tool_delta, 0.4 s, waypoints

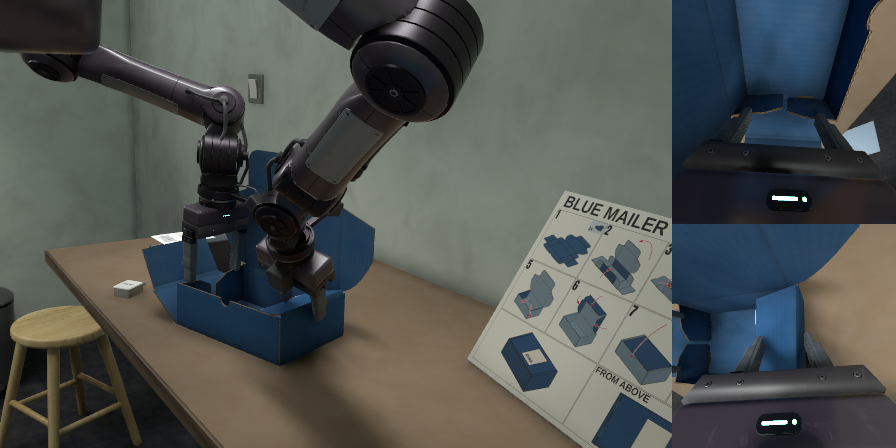R -39 351 939, 11 84 53, 80 24 -55, 56. L -204 345 1076, -8 99 7, -64 1 -77, 91. Base. Camera 427, 1 23 97, 100 -4 0

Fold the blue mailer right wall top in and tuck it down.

R503499516472500493499 L499502512496500500501 B500500500
